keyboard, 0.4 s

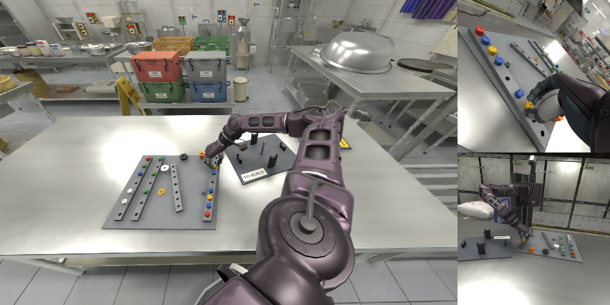R -60 486 425, -4 100 -2, -95 -4 -32, 14, tips 12 25 104, 20 52 105, 5 52 106, -8 36 47, -18 35 42. Base. Head -52 44. Camera 531, 0 70 72, 100 0 0

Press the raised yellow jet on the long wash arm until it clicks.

> r25 q2 z17 thumb 0 -5 0 index 0 8 0 middle 0 7 0 ring 0 -2 6 little 0 -1 4
